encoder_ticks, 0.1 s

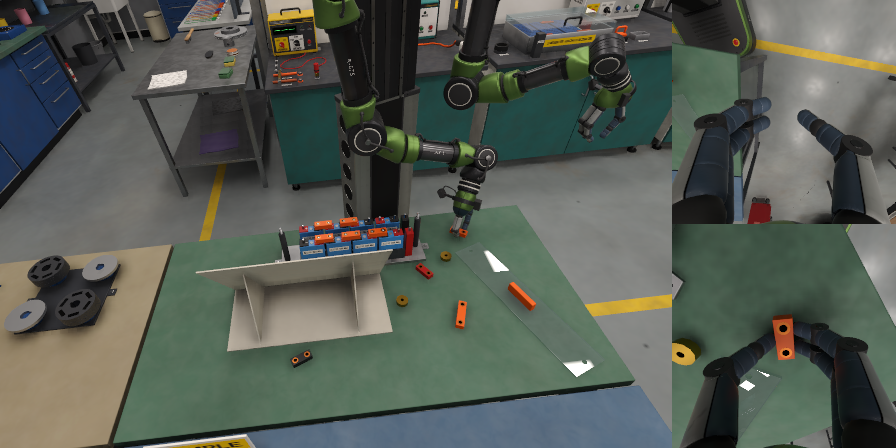R joints -67 2 74 -31 -101 -52, 263 65 18, 0 0 -100, -49 87 0, 18, tips 0 -17 146, 12 18 146, -12 18 147. L joints 33 -12 130 -24 -86 -146, 338 442 266, 0 0 -100, 31 95 0, 29, tips 0 24 145, 12 -22 146, -12 -22 146. Torso joints 813. Base. Camera 862 -603 859, -67 28 -69, 45 89 -7
1285,2074,2885,1692,900,1462,18,0,-17,146,12,18,146,-12,18,147,2424,1916,3529,1778,1071,382,29,0,24,145,12,-22,146,-12,-22,146,813,0,0,2048

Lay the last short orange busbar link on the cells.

1286,2074,2883,1692,902,1463,2,0,-8,142,12,11,145,-12,11,145,2424,1916,3529,1778,1071,382,29,0,24,145,12,-22,146,-12,-23,146,813,0,0,2048
